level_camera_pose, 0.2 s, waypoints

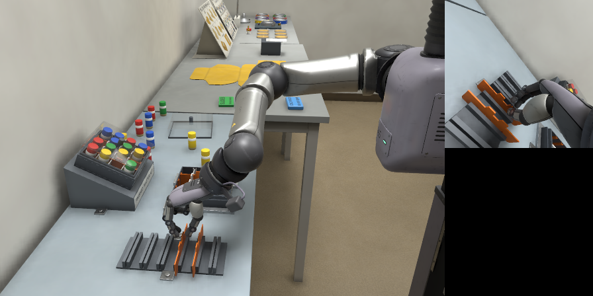R -77 483 637, -9 100 1, -99 -9 10, 9, tips 13 29 104, 20 50 105, 6 50 105, -8 34 55. Base. Camera 533, 0 43 90, 100 0 0
R481621409491600501401491510009t500500500i500500500m500500500r500500500 B500500500

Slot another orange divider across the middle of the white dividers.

R481624409491600501401491510009i499500500m500499500
